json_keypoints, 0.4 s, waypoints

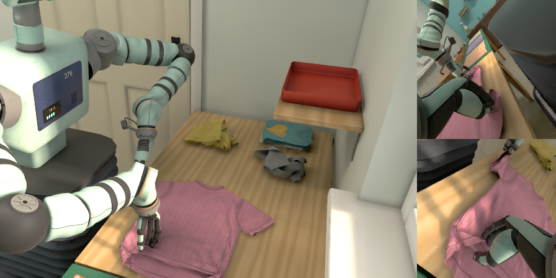R 395 -137 25, 3 -50 -86, 8 86 -50, 30, tips 12 18 104, 18 61 105, 3 61 105. L 275 91 56, 0 0 -100, -31 95 0, 0, tips 13 -38 102, 18 -45 104, 4 -45 104. Base. Camera 719 -689 723, -24 82 -52, 95 30 2
{"right": {"points": [391.7, -76.8, 128.7, 392.7, -158.9, 37.6, 396.7, -115.9, 12.6], "thumb": [12.1, 18.2, 104.3], "index": [18.2, 60.8, 105.4], "middle": [3.3, 60.7, 105.3]}, "left": {"points": [274.6, 90.7, 176.4, 271.7, 100.0, 56.4, 277.9, 81.0, 56.5], "thumb": [13.4, -38.2, 102.3], "index": [17.8, -44.9, 104.4], "middle": [3.7, -44.7, 104.0]}, "base": [0.0, 0.0, 0.000]}

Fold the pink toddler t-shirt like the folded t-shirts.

{"right": {"points": [391.4, -88.1, 127.8, 392.4, -167.6, 35.3, 395.9, -129.9, 13.3], "thumb": [13.1, 23.2, 103.3], "index": [17.2, 57.8, 104.5], "middle": [3.3, 58.7, 105.4]}, "left": {"points": [274.5, 90.8, 176.5, 271.7, 100.2, 56.5, 277.8, 81.2, 56.5], "thumb": [14.5, -45.2, 99.3], "index": [17.1, -38.2, 101.5], "middle": [3.8, -43.3, 103.2]}, "base": [0.0, -0.1, 0.000]}
